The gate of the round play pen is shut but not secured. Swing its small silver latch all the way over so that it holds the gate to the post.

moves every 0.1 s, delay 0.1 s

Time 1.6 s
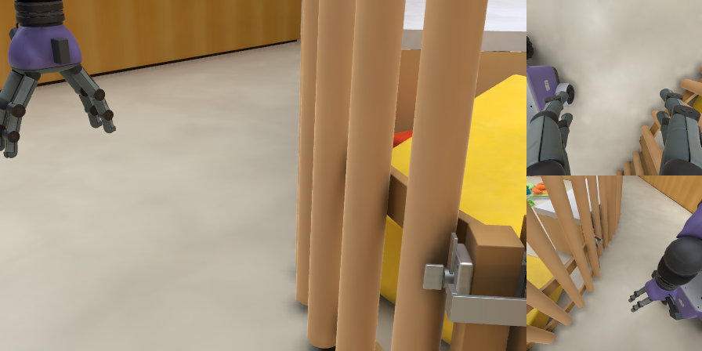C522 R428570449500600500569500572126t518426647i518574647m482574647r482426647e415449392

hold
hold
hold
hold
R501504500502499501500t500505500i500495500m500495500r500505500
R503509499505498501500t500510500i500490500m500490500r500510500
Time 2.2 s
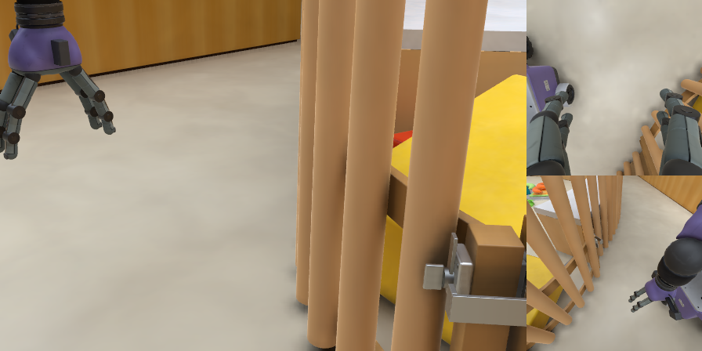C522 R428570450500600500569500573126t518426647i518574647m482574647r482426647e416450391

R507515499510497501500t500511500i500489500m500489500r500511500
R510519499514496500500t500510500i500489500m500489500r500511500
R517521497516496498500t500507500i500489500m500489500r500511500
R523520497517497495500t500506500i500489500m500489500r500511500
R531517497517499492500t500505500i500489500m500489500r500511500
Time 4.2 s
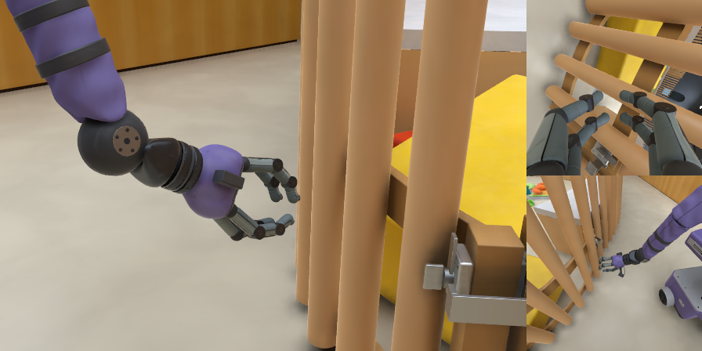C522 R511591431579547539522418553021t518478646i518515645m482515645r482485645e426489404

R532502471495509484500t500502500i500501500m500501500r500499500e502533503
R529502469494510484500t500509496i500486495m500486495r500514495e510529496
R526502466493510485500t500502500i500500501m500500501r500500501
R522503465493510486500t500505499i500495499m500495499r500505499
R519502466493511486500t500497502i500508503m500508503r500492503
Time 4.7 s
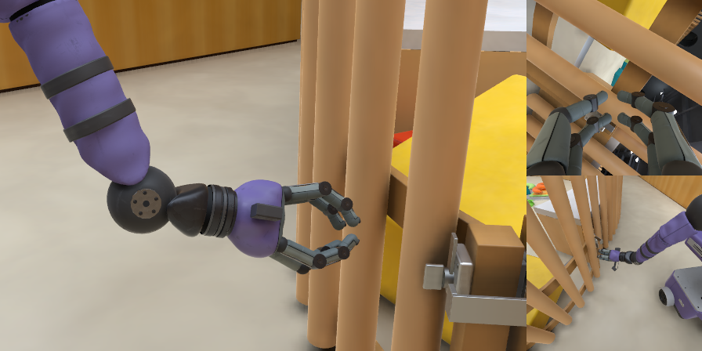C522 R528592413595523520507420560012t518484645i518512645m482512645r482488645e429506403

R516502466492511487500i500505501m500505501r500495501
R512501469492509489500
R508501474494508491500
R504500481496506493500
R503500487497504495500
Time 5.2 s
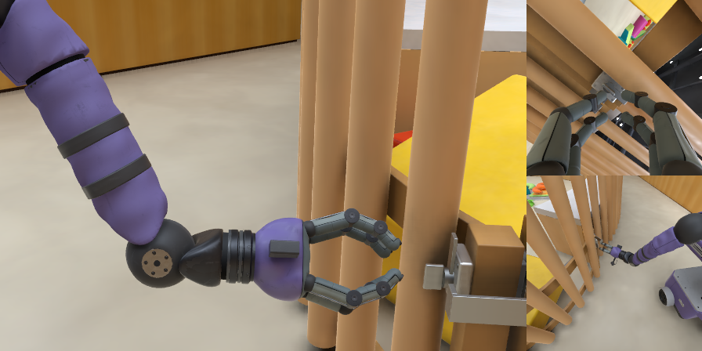C522 R536592396600504501502428569020t518482646i518518646m482518646r482482646e431519400

R502500493498503497500
R501500497
R500499500
hold
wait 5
R504503502501499497500
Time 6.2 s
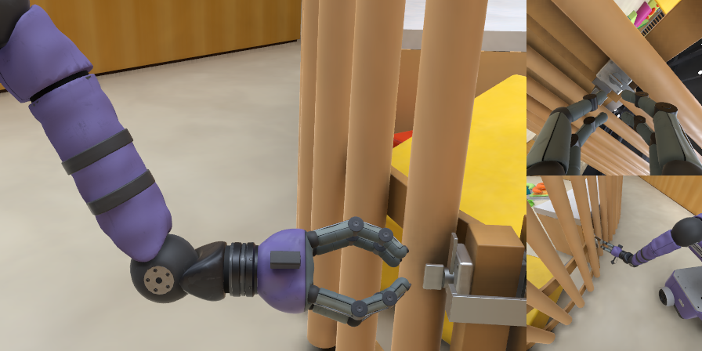C522 R537592393600500497502429571020t518482647i518518646m482518646r482482646e431520399

R509506505502499494500
R513507505502499494500
R514505504501499495500
R514503501
R513501499
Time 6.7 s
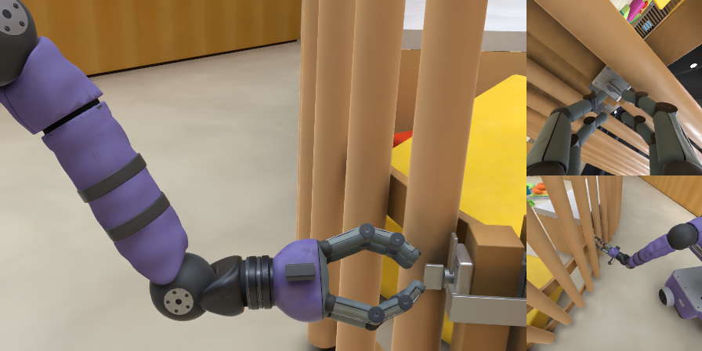C522 R542594395600491499495428569020t518482647i518518646m482518646r482482646e435530394

R511500499
R508499500
R505499499501500500500
hold
hold
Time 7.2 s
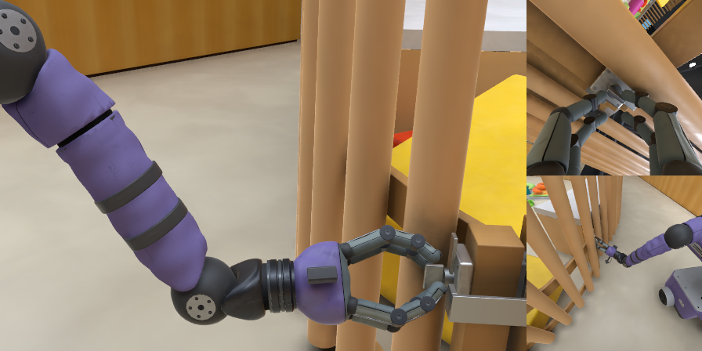C522 R547594395600491499495427568020t518482647i518518646m482518646r482482646e437532391

R500500500
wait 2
Rt500505500i500495500m500495500r500505500
hold
Rt500505500i500499500
Rt500505500i500501500m500495500r500505500
Rt500505500m500495500r500505500
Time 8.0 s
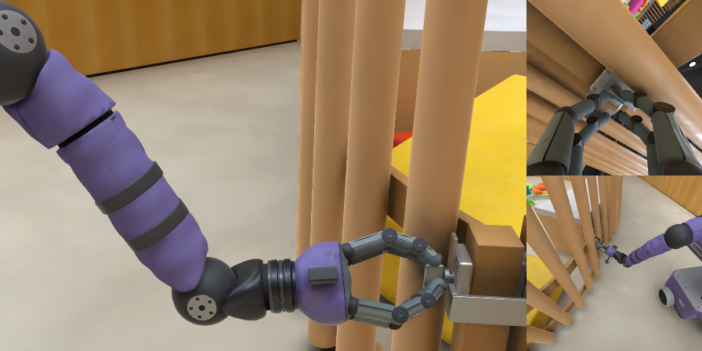C522 R547594395600491499495427568014t518487647i518517647m482513647r482487646e437532391

Rt500499500m500495500r500505500
Rt500498500m500495500r500505500
Rm500495500r500505500
Rt500501500i500498500m500497500r500503500
Rt500511496i500485495m500488494r500512494
Rt500517492i500476489m500480488r500520488
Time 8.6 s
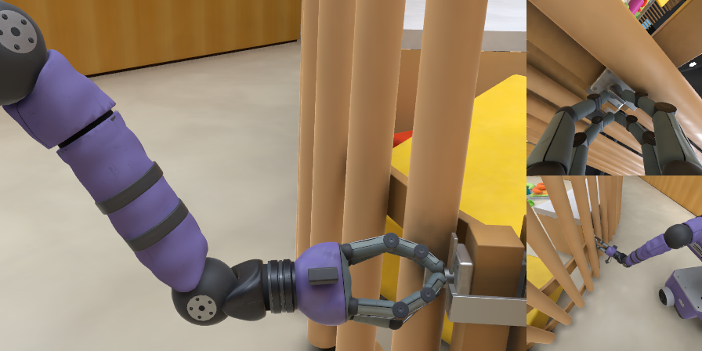C522 R547594395600491499495427568014t518487647i518518647m482507647r482493647e437532391

Rt500512494i500481492m500484491r500516491
Rt500513493i500479490m500481489r500519489
R500499501501500500500t501515493i500476488m500478487r500522487
R500499501505500500500t501517491i500472485m500475484r500525484
R500500500512499500500t501519489i500470483m500472481r500528481
R500500500519499501500t501522487i500467480m500469478r500531478
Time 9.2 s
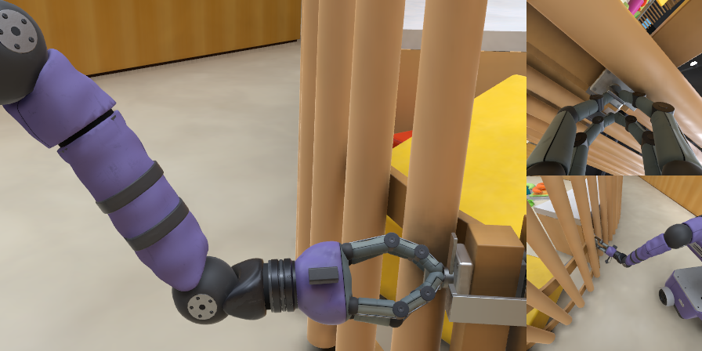C522 R547594395600492498495424565007t517491645i518514646m482505645r482495645e438531391

R500501499525500501500t502523487i500466480m500468478r500532478e502496500
R500502499530500500500
R500503499533501500500
R500503499533501501500
R500503499533500500500
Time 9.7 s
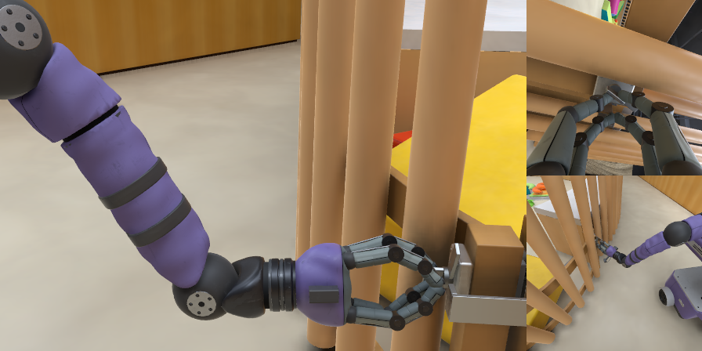C522 R547596394600496494497402519006t517491645i518513645m482505645r482495645e440529390

R500504499533499500500
R500504500533498500500t502524486i499468481
R500504500533497501500
R500504500533497501500i499468481
R501504501533497502500i499468481
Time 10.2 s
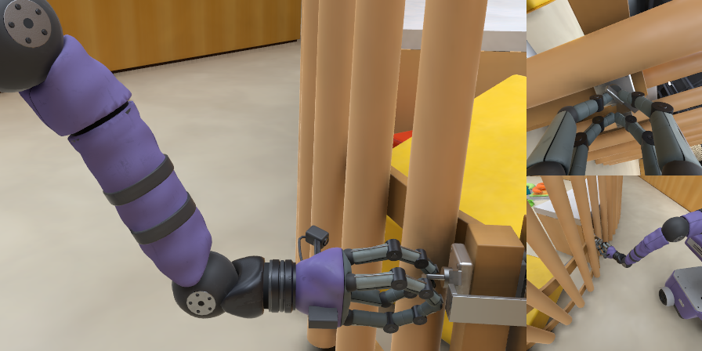C522 R547599395600500497499409459005t517491646i518512645m482505645r482495645e444527387

R501504501533496503500i498468481e507493495
R500503501531496503500i498468481e506494496
R500503501526497502500i498469482
R501502501519498502500i498469482
R501502500511499502500i498469482
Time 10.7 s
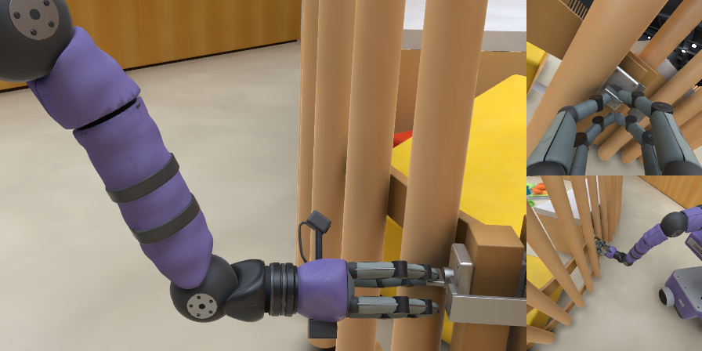C522 R547600396600504503505442418006t515490646i518512645m482505645r482495645e447524384

R501502499505500502500t504525485i498469482
Ri497469482
Ri497469482
R501502499502500501500t505525485i497469483
Ri496469483
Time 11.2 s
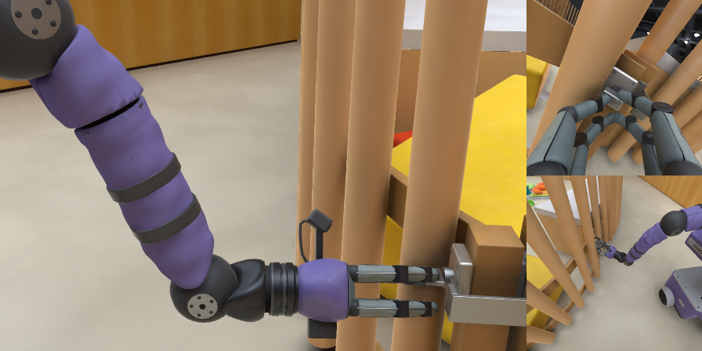C522 R547600396600504504505447415006t515490646i518512645m482505645r482495645e447524384

Ri496469483
R501502498500500502500t502514494i498483493m500482491r500517491
R501502498496499502500t499500500i500499500m500499500r500501500
R501501498493500501500t500499500i500501500m500501500r500499500
R501501497490501500500t501498500i500502500m500501500r500499500
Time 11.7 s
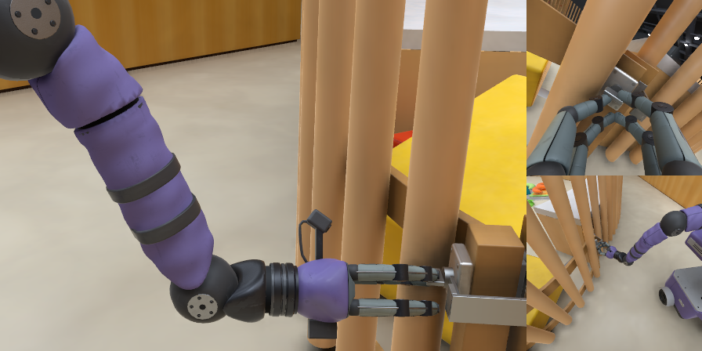C522 R547600396600504504505441419008t514488647i518513645m482507646r482493646e446524385

R500501497488501500500t501498500i500503500m500501499r500499499
R500500498488501500500t501497500i500503500m500502500r500498500
R498499499491501500500t502492500i500510500m500511500r500489500
R496498500t502487500i500518501m500518501r500483501
R492497500499500500500t502483500i500520501m500522501r500478501
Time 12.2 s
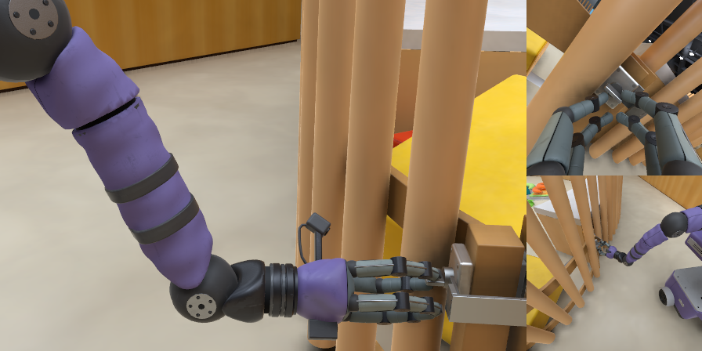C522 R547600395600504501504428430027t516480647i518523646m482516646r482484646e445524386

R487497499499500500500t502485500i500517501m500520501r500480501
R483496499499500501500i500508500
R479495498i500502500
R476494498499499502500i500498500
R475494498498499503500t500499500
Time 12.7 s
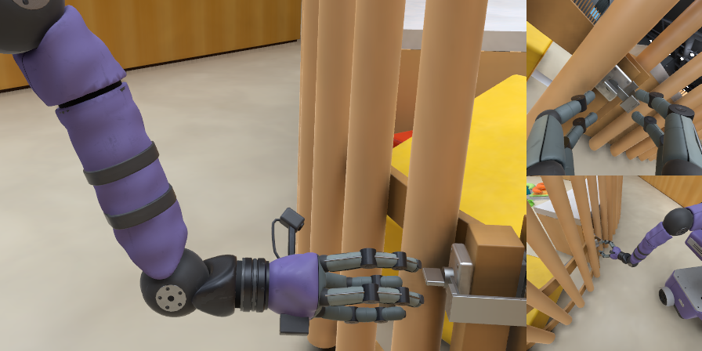C522 R536598394600506502506427432056t518465647i518537646m482535647r482465647e442517391

R476494497497499503500e491482512
R477494498497498503500e491484511
R481494498498499503500e492486509
R485495498498499503500
R489498498498499503500
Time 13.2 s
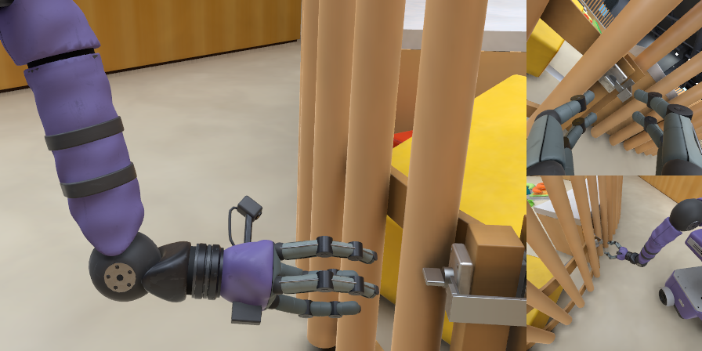C522 R525595392599512505512425435055t518465647i518536647m482535647r482465647e438508396

R494498500
R497499500
hold
R500500500
hold
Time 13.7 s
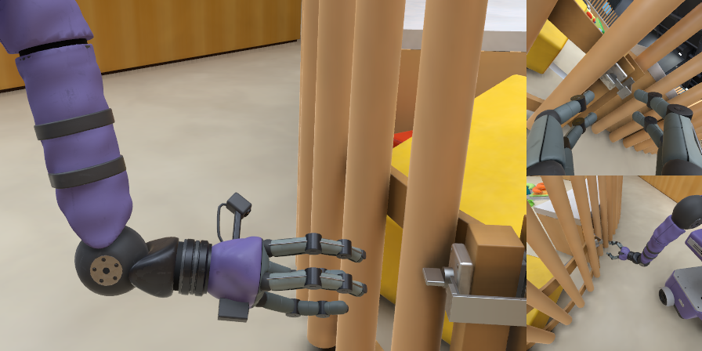C522 R523594392599514505514424436055t518465647i518536647m482535647r482465647e438506397

hold
hold
hold
hold
hold
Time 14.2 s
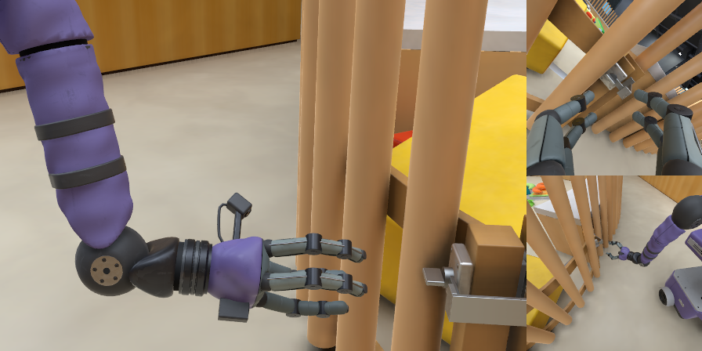C522 R523595392599514505514424436055t518465647i518536647m482535647r482465647e438506397

done
